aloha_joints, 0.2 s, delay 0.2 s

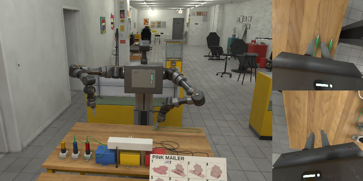R joints 108 63 -114 119 -75 11 35, 419 -386 204, -5 14 -99, 94 35 0, 22. L joints 68 36 -113 135 -48 -36 79, 276 125 37, -2 -39 -92, -100 3 1, 23. Torso joints 841. Base. Camera 2124 99 943, -95 -8 -30, -8 100 0
[1.192, 0.624, -1.971, 2.354, -0.833, -0.633, 1.385, 0.20, 1.893, 1.097, -1.991, 2.072, -1.304, 0.186, 0.608, 0.20, 0.841, 0.000, 0.000, 0.000]

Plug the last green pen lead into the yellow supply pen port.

[1.102, 0.678, -1.948, 2.296, -0.741, -0.634, 1.213, 0.20, 1.893, 1.096, -1.991, 2.072, -1.304, 0.186, 0.610, 0.20, 0.841, 0.000, 0.000, 0.000]
